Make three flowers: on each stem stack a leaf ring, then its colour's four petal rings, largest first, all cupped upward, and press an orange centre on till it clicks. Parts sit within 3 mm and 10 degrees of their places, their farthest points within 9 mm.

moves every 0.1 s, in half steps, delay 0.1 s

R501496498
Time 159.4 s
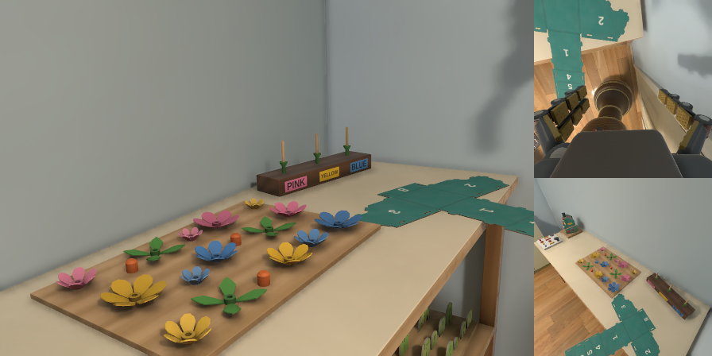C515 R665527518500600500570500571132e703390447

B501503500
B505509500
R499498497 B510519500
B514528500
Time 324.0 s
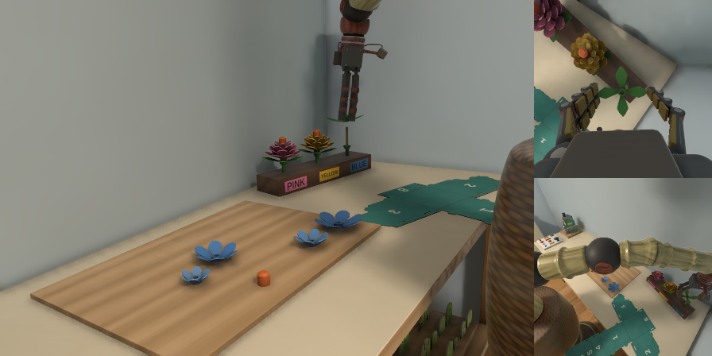C515 R551548591488599501507499600097e585454490

R505506503
R501504498503500499500
R497504496
R496506495
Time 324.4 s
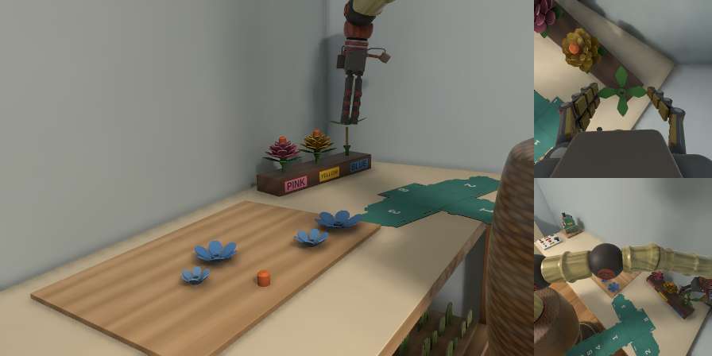C515 R553550593488599502507499600097e586457491

R500510496
R502512496
R503516495
R500524496
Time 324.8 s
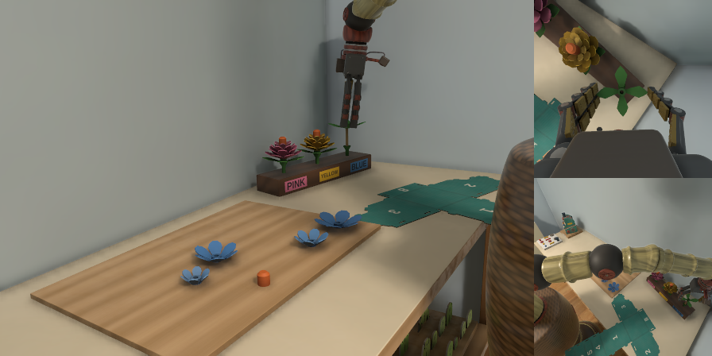C515 R552553593488599502507498600097e586459491

R500528496
R500530496
R500526496
R500524496
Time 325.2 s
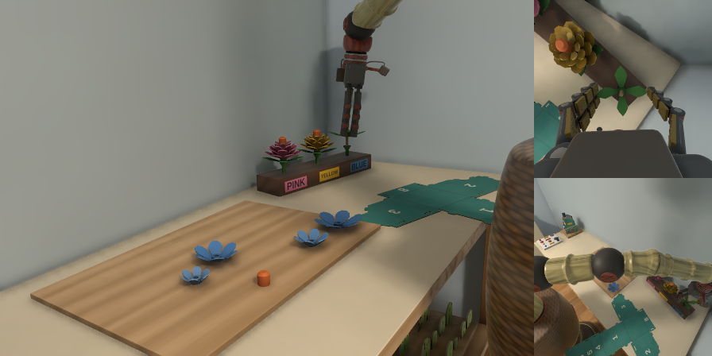C515 R552559593488599502507498600097e585462492

R500514496
R500508496500500500515
R500506496
R501508494
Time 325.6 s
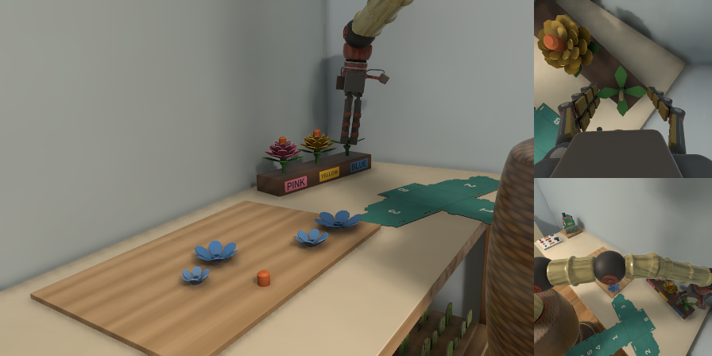C515 R552564593488599502507499600097e585465493

R501504494
hold
hold
hold
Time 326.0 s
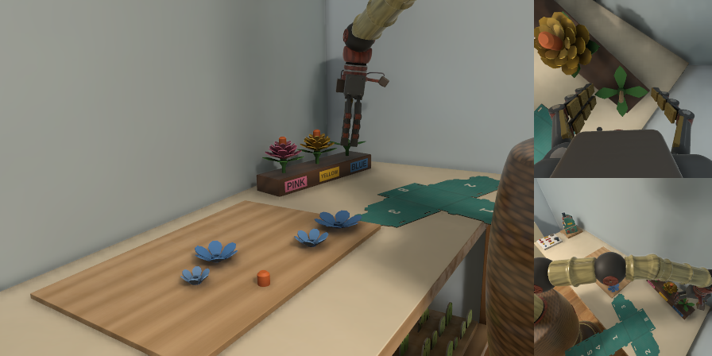C515 R552566593488599502507499600113e585466493

hold
hold
hold
hold
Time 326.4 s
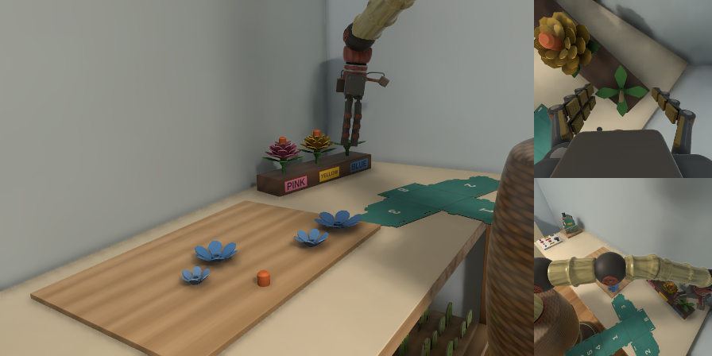C515 R552566593488599502507499600112e585466493

hold
hold
hold
R500484496
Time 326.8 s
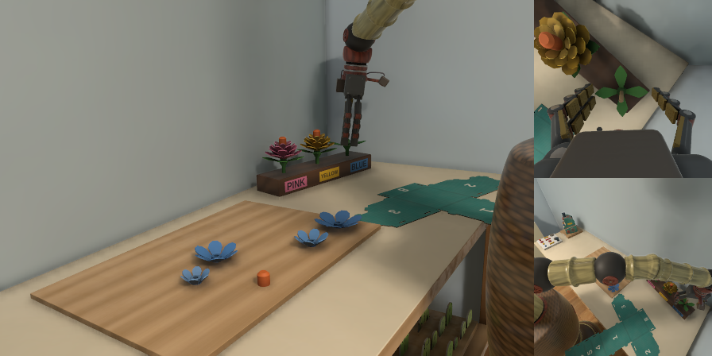C515 R552566593488599502507499600112e585466493

R502472496
R505466491502506501500
R511470481501514503491
R516472459501522503500
